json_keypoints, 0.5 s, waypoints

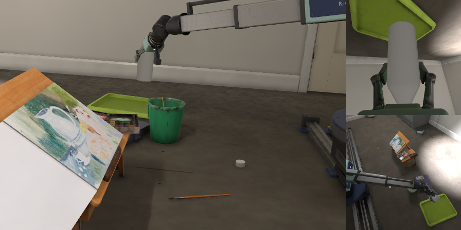R 977 -416 266, 50 -53 -68, 76 65 5, 66. Base. Camera 322 1374 614, 26 -92 -30, -95 -29 7
{"arm": {"points": [916.5, -353.1, 348.6, 944.6, -444.3, 264.1, 1009.4, -388.3, 268.8]}, "base": [0.0, 0.0, 0.000]}

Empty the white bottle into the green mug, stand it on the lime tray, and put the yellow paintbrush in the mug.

{"arm": {"points": [950.9, -419.9, 217.7, 982.7, -514.2, 140.6, 1039.9, -464.2, 140.5]}, "base": [0.0, 0.1, 0.000]}
